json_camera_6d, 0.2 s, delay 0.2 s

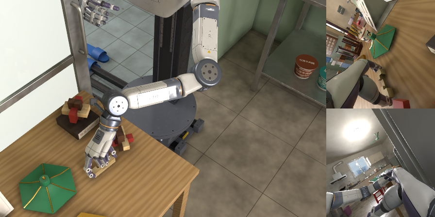R -186 -347 1331, 93 36 -5, -21 43 -88, 96, tips 15 -12 123, 21 106 124, 4 106 125, -13 107 122, -28 104 102. L -198 182 1226, 16 76 63, 68 -55 49, 84, tips 15 1 125, 24 -99 126, 6 -97 126, -10 -40 61, -21 -40 55. Camera 1089, 5 -64 -77
{"right": {"position": [-0.186, -0.347, 1.331], "rotation": [0.292, -0.829, -0.478, -0.212, 0.431, -0.877], "gripper": 0.096, "thumb": [0.015, -0.012, 0.123], "index": [0.021, 0.106, 0.124], "middle": [0.004, 0.106, 0.125], "ring": [-0.013, 0.107, 0.122], "little": [-0.028, 0.104, 0.102]}, "left": {"position": [-0.198, 0.182, 1.226], "rotation": [-0.715, -0.347, 0.606, 0.680, -0.545, 0.490], "gripper": 0.084, "thumb": [0.015, 0.001, 0.125], "index": [0.024, -0.099, 0.126], "middle": [0.006, -0.097, 0.126], "ring": [-0.010, -0.040, 0.061], "little": [-0.021, -0.040, 0.055]}}

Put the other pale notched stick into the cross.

{"right": {"position": [-0.186, -0.347, 1.331], "rotation": [0.292, -0.829, -0.478, -0.212, 0.431, -0.877], "gripper": 0.096, "thumb": [0.015, -0.012, 0.123], "index": [0.021, 0.106, 0.124], "middle": [0.004, 0.106, 0.125], "ring": [-0.013, 0.107, 0.122], "little": [-0.028, 0.104, 0.102]}, "left": {"position": [-0.198, 0.179, 1.222], "rotation": [-0.715, -0.347, 0.607, 0.680, -0.545, 0.490], "gripper": 0.069, "thumb": [0.015, -0.018, 0.127], "index": [0.023, -0.091, 0.128], "middle": [0.006, -0.083, 0.125], "ring": [-0.010, -0.041, 0.057], "little": [-0.021, -0.040, 0.052]}}
